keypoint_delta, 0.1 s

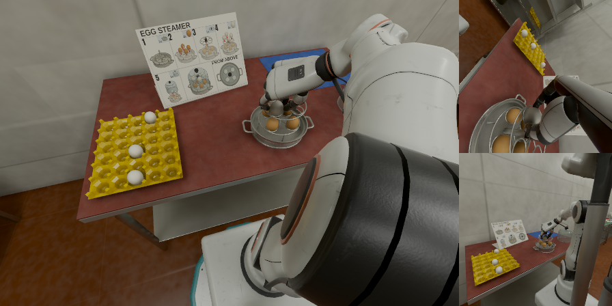R 156 417 499, 4 89 45, -100 1 7, 26, tips 21 34 177, 22 98 178, 9 64 89, -14 61 80, -31 59 72. Base. Camera 566, 0 80 60, 100 0 0

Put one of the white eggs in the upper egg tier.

R500500500504501500495501500t500499500i500502500m500500500r500500500l501500500
